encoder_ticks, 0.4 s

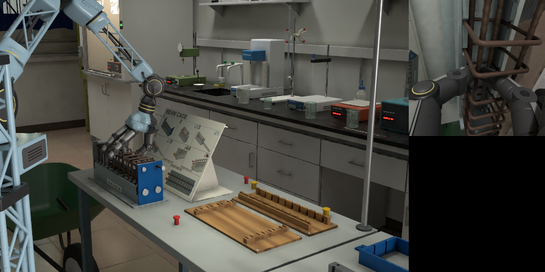R joints 5 45 -37 110 44 57 156, 553 -264 119, -10 29 -95, -69 67 27, 1, tips 0 -13 175, 30 106 171, 0 11 178, -30 106 171. Torso joints 609. Base. Camera -1214 -828 621, 96 16 -23, 16 -99 0
2106,2563,1624,3298,2545,2700,3828,1,0,-13,175,30,106,171,0,11,178,-30,106,171,609,0,0,2048

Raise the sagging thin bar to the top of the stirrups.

2133,2544,1638,3306,2563,2712,3791,0,0,-1,170,30,102,173,0,-10,168,-30,97,176,609,0,0,2048
